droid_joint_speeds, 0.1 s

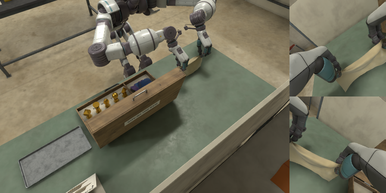R joints 129 38 -83 111 59 -85 73, 772 -44 127, 1 0 -100, 100 1 1, 0, tips 22 50 151, 30 68 154, 6 66 153. L joints 126 50 -78 114 62 -84 63, 767 161 137, 0 0 -100, -100 0 0, 0, tips 23 -50 152, 30 -68 154, 6 -64 152. Torso joints 277. Base. Camera 1421 -769 1056, -51 33 -79, 58 81 -4

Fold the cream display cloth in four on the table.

[-0.04, 0.02, -0.01, 0.11, -0.05, -0.03, 0.08, 1.00, 0.000, 0.000, 0.000, 0.000, 0.000, 0.000, 0.000, 0.000, 0.000, -0.05, 0.07, 0.02, 0.16, -0.03, -0.03, 0.08, 1.00, 0.000, 0.000, 0.000, 0.000, 0.000, 0.000, 0.000, 0.000, 0.000, -0.004, 0.000, 0.000, 0.00]
